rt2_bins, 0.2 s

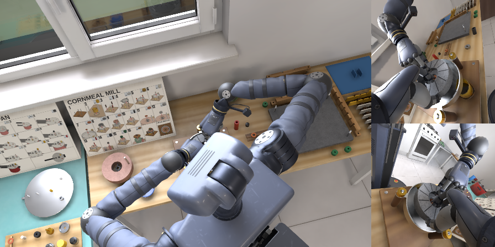R 336 -241 134, -1 10 -100, -17 98 10, 19, tips 15 23 124, 15 70 126, 6 45 63, -10 43 56, -22 42 51. L 320 -144 134, 3 -9 -100, -17 98 -10, 19, tips 16 -24 124, 16 -70 126, 6 -45 63, -10 -43 56, -22 -42 51. Base. Camera -67 146 1307, 40 -27 -88, -68 -73 -9

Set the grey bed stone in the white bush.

0 128 128 126 128 128 128 244 128 128 128 128 128 128 128 128 128 128 128 128 128 128 128 128 128 126 128 128 128 245 128 128 128 128 128 128 128 128 128 128 128 128 128 128 128 128 128 128
